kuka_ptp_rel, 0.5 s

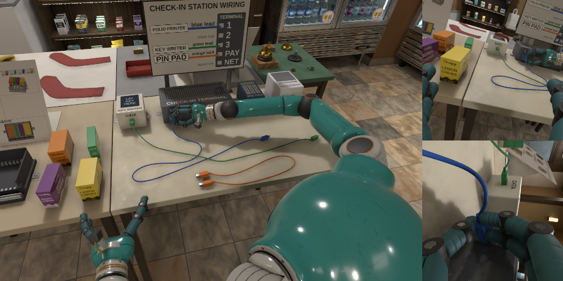R joints 92 59 -67 87 -143 10 -139, 739 -68 56, 73 64 -24, 12 23 97, 4, tips 0 -25 150, 12 -6 137, -12 -2 141. L joints -8 53 46 141 -90 32 -92, 432 331 139, 87 -48 -11, -45 -87 21, 126, tips 0 75 145, 12 -74 147, -12 -74 147. Torso joints 371. Base. Camera 7 422 721, 53 -52 -67, -68 -73 3

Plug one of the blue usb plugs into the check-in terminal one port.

R: PTP_REL {A1 -0.78, A2 -0.81, A3 3.35, A4 0.72, A5 2.15, A6 5.67, A7 2.18}
R: GRIP(0.5)
L: PTP_REL {A1 0.03, A2 0.04, A3 -0.03, A4 -0.01, A5 -0.06, A6 -0.01, A7 0.07}
